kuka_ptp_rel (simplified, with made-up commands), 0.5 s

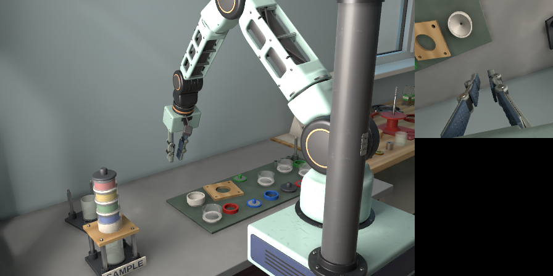R joints -4 39 -8 97 9 21 -2, 661 -30 937, 39 -4 -92, 12 99 0, 21. Torso joints 389. Base. Camera -412 620 1436, 76 -55 -34, -60 -80 -3

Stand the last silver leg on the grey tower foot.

PTP_REL {A1 13.10, A2 0.71, A3 2.26, A4 -1.38, A5 1.66, A6 0.17, A7 -6.06}
